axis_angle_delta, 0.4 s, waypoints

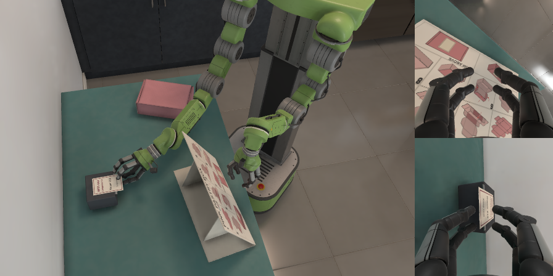R 806 -226 81, 90 -30 -32, 26 -22 94, 30, tips 18 -23 147, 18 23 146, -18 23 146, -18 -23 147. L 567 181 182, 17 0 -99, 4 100 1, 36, tips 19 26 147, 18 -26 146, -18 -26 147, -18 26 146. Base. Camera 1273 490 1428, -50 -33 -80, -60 80 4

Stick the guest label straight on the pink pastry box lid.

right position: 1.1 0.5 -0.1; rotation: -0.68 0.44 0.59 0.1; gripper: 2.9; thumb: 0.0 0.0 0.0; index: 0.0 0.0 0.1; middle: 0.0 0.0 0.1; ring: 0.0 0.0 0.0
left position: 0.0 0.0 0.0; rotation: -0.34 0.94 -0.03 0.1; gripper: 3.6; thumb: 0.0 0.1 -0.1; index: 0.0 0.0 0.0; middle: 0.0 0.0 0.0; ring: 0.0 0.0 0.0
base: 0.0 0.0 0.0
